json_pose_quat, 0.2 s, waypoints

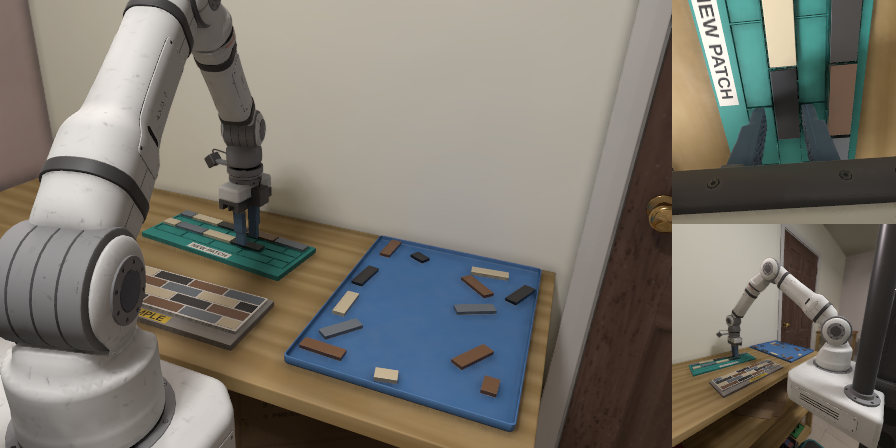R 624 159 41, 1 0 -100, 100 -10 1, 31. Base. Camera -263 -399 549, 84 34 -42, 39 -92 4
{"arm": {"position": [0.624, 0.159, 0.041], "rotation": [0.003, 0.740, 0.672, 0.001], "gripper": 0.031}, "base": [0.000, 0.000, 0.000]}

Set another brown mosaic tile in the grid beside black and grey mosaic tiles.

{"arm": {"position": [0.609, 0.141, 0.051], "rotation": [0.003, 0.737, 0.675, 0.001]}, "base": [0.000, 0.000, 0.001]}
